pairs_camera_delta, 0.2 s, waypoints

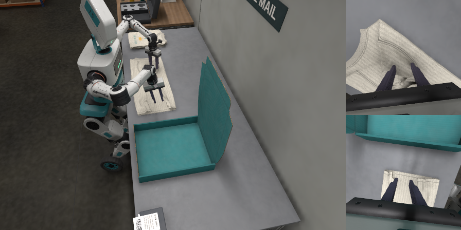R -96 -100 1523, 16 63 76, -96 26 -1, 40. L -158 -409 1907, -1 66 75, 83 42 -36, 53. Base. Camera 1181, 1 -67 -75

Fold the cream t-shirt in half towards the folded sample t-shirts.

R: position x=+0 y=+0 z=+0 | L: position x=-1 y=+1 z=-1 rotation rx=+0.0 ry=+0.0 rz=-0.1 | base forward=+0 left=+0 turn_left=+0.0
